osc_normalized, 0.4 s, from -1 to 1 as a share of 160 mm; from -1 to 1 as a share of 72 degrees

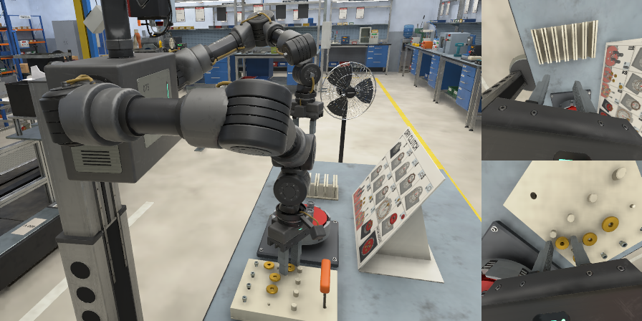R 489 -172 45, 0 0 -100, -58 -81 0, 35. L 520 277 223, 0 0 -100, 90 -43 0, 46. Base. Camera 493 -869 575, -15 92 -36, 99 15 -2

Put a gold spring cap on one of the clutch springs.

[0.000, 0.002, 0.000, 0.000, 0.000, 0.000, 0.97, 0.000, 0.000, 0.000, 0.000, 0.000, 0.000, 0.17, 0.000, 0.000, 0.000]
